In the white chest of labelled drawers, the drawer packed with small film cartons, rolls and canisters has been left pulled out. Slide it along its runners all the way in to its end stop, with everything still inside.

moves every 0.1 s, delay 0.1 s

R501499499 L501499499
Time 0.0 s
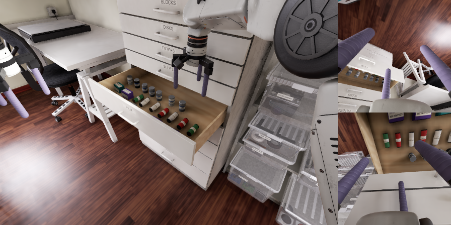C540 R521591389500600500400500498116e545513294 L390581348501600500400501498116e360537256

L506503501501497498500
L514511505503493493500
L522520510505491490500
L528527513506489489500
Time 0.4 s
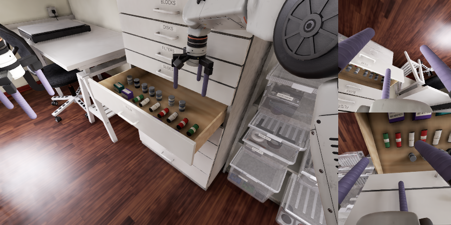C540 R521591389500600500400500498116e545513294 L394585350507600503401508491116e359539256

L532530515506488488500
L534530516507488487500
L534530516507489487500e493521504
L533529517507488487500e494520505
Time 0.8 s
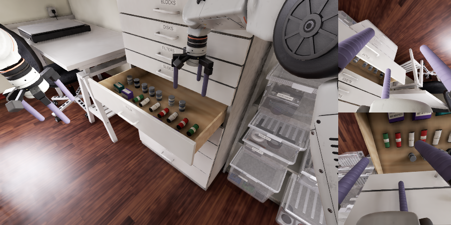C540 R521591389500600500400500498116e545513294 L408598357523596515407526475116e356546257

L533529518507488487500e495517504
L533528517507488487500e497515506
L533528518506488488500e498513507
L533527519507488488500
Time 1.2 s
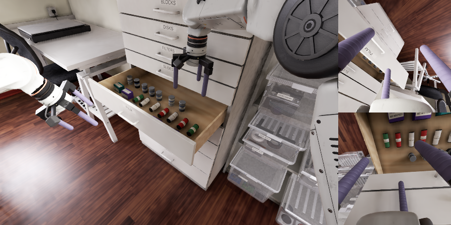C540 R521591389500600500400500498116e545513294 L422612365537589528420546462116e354553259

L534526520507488487500
L534525520507488487500
L532522521507488487500
L531519522507488487500
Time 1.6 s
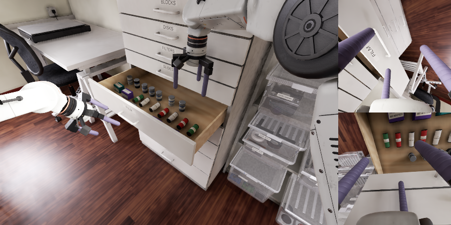C540 R521591389500600500400500498116e545513294 L436624375546578544438563453116e355556264

L526513521507489489500
L521506518506490490500
L514502511504494493500e507500512
L506500504502498497500
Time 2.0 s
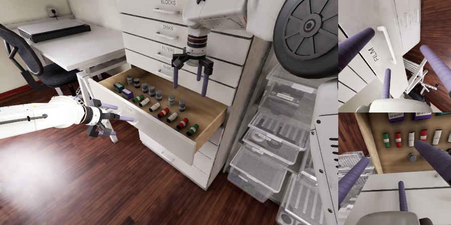C540 R521591389500600500400500498116e545513294 L446629383549566557456575451116e359555271

hold
hold
L502498499
hold
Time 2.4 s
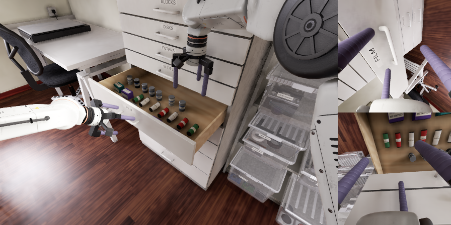C540 R521591389500600500400500498116e545513294 L447629384550564558458576451116e360556272

L502499500
L504499503
L508499507
L511499511
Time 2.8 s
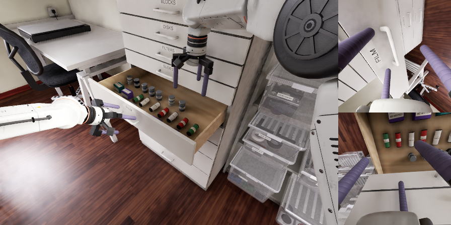C540 R521591389500600500400500498116e545513294 L448629385550564558458577451116e361555273

L514499514
L518499519
L525499528
L532499535e529501536
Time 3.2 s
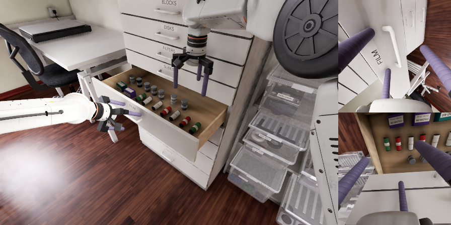C540 R521591389500600500400500498116e545513295 L454629393550564558458577451115e366553281

L535499539e533505538
L535499539e535507537
L533499537e534511534
L533499537e534515532
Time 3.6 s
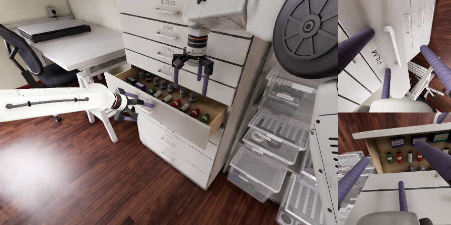C540 R521591389500600500400500498116e545513294 L467629408550565558458576451115e379553295

L534499539e537518531
L535499539e539521530
L534499538e539523527
L530499533e537522523
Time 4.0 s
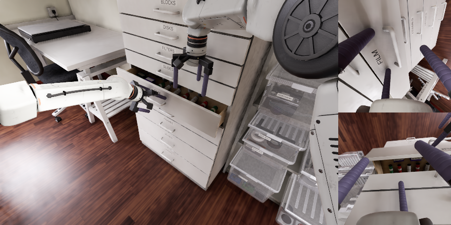C540 R521591389500600500400500498116e545513294 L481629424550565558458576451115e394559308

L525499528
L521499523
L518499519
L514499516
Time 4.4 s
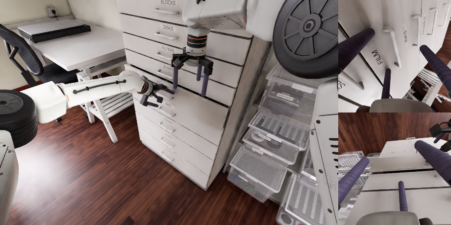C540 R520591389500600500400500498116e545513294 L490629435550565558458576451115e407566315

L512499513
L510499511
L509499509
L508499509
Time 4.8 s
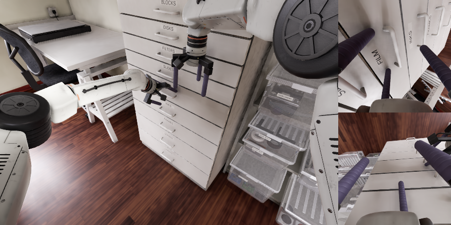C540 R521591389500600500400500498116e545513294 L493629439550564558458576451115e414569318

hold
L509499509
hold
hold
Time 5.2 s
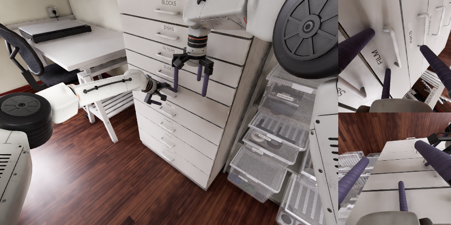C540 R521591389500600500400500498116e545513295 L494629439550564558459577451115e414569319

L500499499
L491498488
R500499498 L478496473e467485486
L468491463e457482480
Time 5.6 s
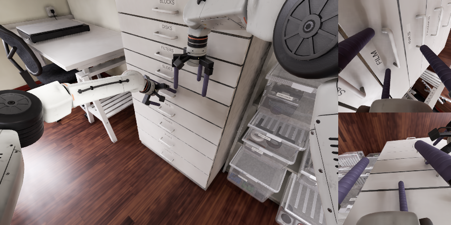C540 R521592389500600499400500498116e544513293 L490630434550564558458577451116e410567315

L464487460
L467487462
L475490470
L485492479
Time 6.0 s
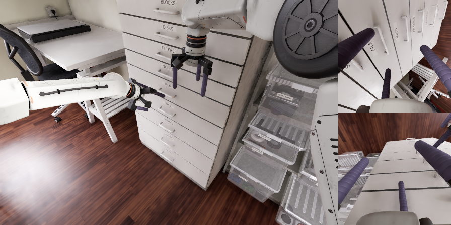C540 R520591388500600500400500497116e544513293 L476625419550564559458577452116e392556306

L494495489
hold
hold
hold
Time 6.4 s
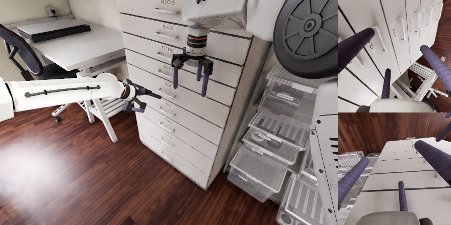C540 R520591389500600500400500498116e544513294 L473623415550564558458577451116e387553301

hold
hold
L501498498
L502497498
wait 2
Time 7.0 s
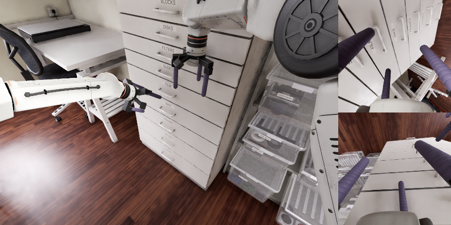C540 R521591389500600500400500498116e545513293 L473623415550564558458576451116e387553301

hold
hold
hold
hold
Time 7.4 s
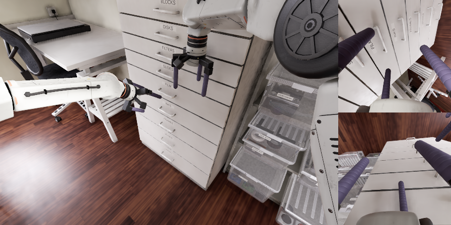C540 R521591389500600500400500498116e545513293 L474623415550564558458576451116e387553301

hold
hold
hold
hold
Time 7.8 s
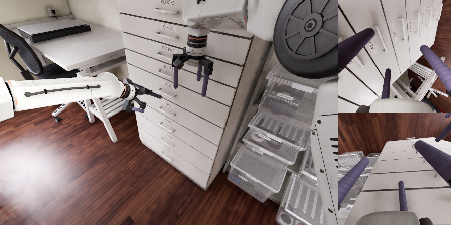C540 R521591389500600500400500498116e545513293 L474623415550564558458576451116e387553301

done
